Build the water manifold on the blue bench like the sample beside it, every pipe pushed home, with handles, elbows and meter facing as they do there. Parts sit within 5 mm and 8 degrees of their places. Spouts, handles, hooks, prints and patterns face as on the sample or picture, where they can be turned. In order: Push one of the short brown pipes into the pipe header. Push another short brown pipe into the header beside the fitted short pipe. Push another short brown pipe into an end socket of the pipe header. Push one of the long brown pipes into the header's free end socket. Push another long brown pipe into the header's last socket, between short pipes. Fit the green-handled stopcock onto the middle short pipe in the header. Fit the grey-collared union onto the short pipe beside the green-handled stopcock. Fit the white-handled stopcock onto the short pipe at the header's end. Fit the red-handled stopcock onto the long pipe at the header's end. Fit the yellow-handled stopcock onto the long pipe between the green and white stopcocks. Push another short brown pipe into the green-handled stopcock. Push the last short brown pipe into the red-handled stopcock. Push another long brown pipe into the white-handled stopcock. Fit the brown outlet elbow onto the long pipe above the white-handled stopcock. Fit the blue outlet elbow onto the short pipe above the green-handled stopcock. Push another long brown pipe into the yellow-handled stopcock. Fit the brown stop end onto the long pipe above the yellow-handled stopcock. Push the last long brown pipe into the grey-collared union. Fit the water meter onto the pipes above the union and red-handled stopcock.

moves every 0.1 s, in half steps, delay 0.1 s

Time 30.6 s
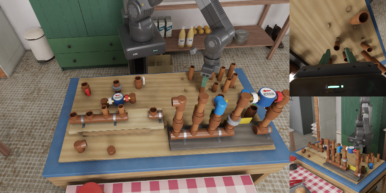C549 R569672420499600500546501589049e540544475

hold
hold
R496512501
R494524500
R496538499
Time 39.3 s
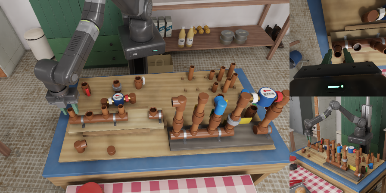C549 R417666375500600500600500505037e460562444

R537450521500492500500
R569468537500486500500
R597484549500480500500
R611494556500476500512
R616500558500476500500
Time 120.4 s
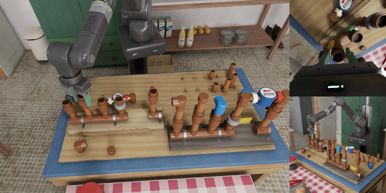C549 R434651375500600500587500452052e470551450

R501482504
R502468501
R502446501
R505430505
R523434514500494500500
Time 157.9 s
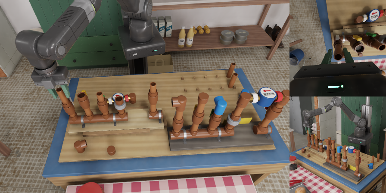C549 R416640374500600500600500505037e462554450

R502482501
R501466502
R501446504
R502432501500504500500
R506436490500516500500
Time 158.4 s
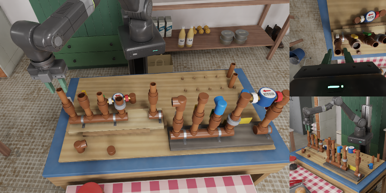C549 R416631374500600500600500505037e462552452

R510456476500528500520
R516486462500544500500
R521508450500560500500
R522528444500568500500
R523540442500570500500
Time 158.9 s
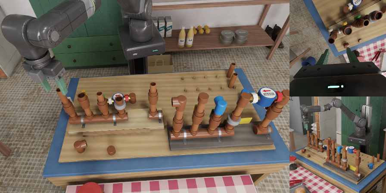C549 R420625364500600500594500465057e464557447

R523548443498570501500
R522556444498568501500
R521562448500564500500
R520570453500558500500
R514574463498546501500
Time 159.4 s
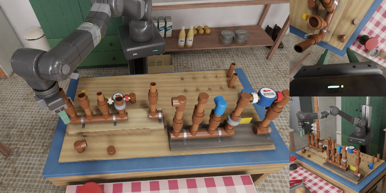C549 R425641348500600501555501416057e465576433

R511578474498534501500
R508582485498520501500
R507584494498510501500
R502576499
R501562502500502500500
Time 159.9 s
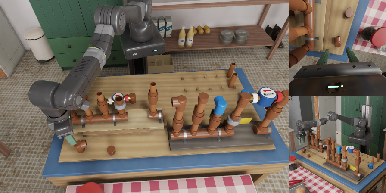C549 R427664343500600500534500406057e465591427

R501542502
R501524504
hold
R501500502
hold
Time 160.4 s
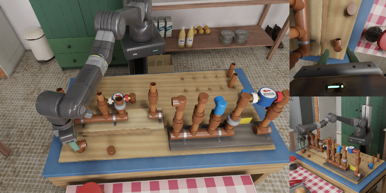C549 R427672343500600500533500406057e465595426

hold
hold
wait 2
R504498505
R505498505
R505496505
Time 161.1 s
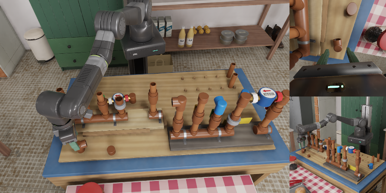C549 R427672343500600500533500406057e465595426

hold
hold
hold
R501512502500498500500
R500528500500496500500
R498544501
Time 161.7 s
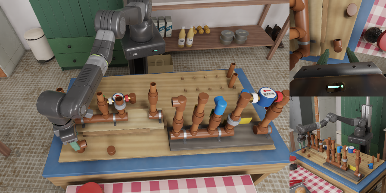C549 R428673343500600500533500406057e465595426

R501548502
R501538504
R502518501
R501506502
hold
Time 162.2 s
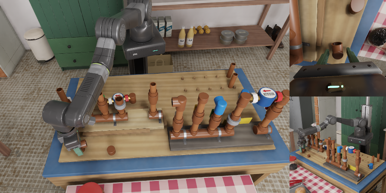C549 R427684343500600500535500406057e465601424

R501498504
R501498504500498500460
R503498503500498500460
R503498503498500501460
hold
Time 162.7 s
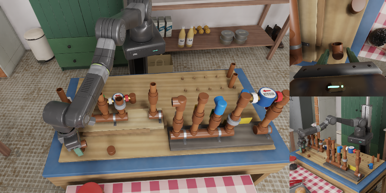C549 R427684343500600501536500407057e465601424

R501496502500500500460
R501498502500500500466
hold
hold
hold
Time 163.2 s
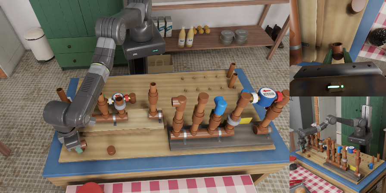C549 R428684343500600500535500406031e465600424

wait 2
R501482502
R501464502
R501432504
R503406503
R503390503
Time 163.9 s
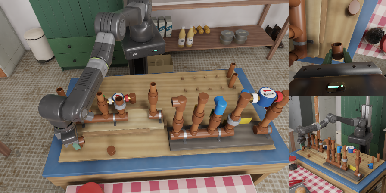C549 R427674343500600500535500406031e465596425

R501386504502498499500
R500394508502488499500
R498410513500476500500
R495424518500462500500
R494436524500448500500
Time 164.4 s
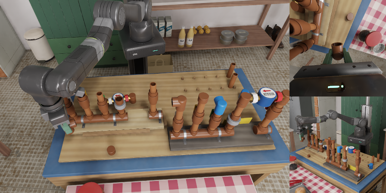C549 R427646344500600500547500412031e465586428

R496446528500436500500
R494452531500430500500
R492458531500428500500
R490462532500428500500
R490466532500428500500
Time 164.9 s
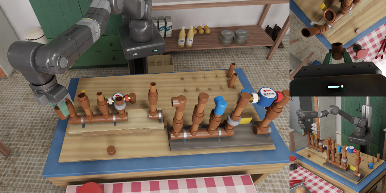C549 R425633351500600500590500457031e465574434

R492470531501428502500
R494472531501428502500
R494474529500428500500
R492476529500428500500
R490476532500428500500
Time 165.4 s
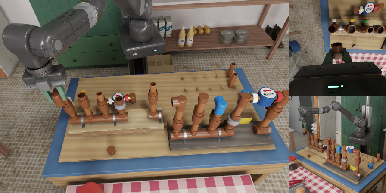C549 R422626359500600500597500524031e464564441

R490476532500428500500
R492478531500426500500
R492480531500426500500
R492482531500428500500
R492482529500428500500
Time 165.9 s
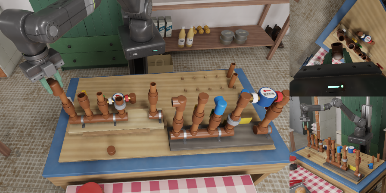C549 R419621367500600500559500581031e464556447

R494486529500430500500
R494492529500438500500
R494498524500446500500
R495508518500456500500
R498520513501470502500
